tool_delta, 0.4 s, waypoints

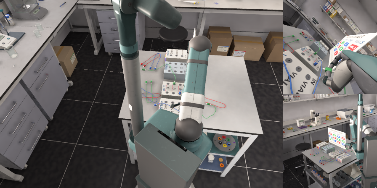R 239 1027 833, 12 92 36, 16 -38 91, 2, tips 19 34 107, 18 56 108, 7 45 62. Base. Camera 1173, -4 76 65, 100 5 0

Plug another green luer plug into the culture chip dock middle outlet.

R540540529496478453498t501518489i504484489m500500500 B500500500
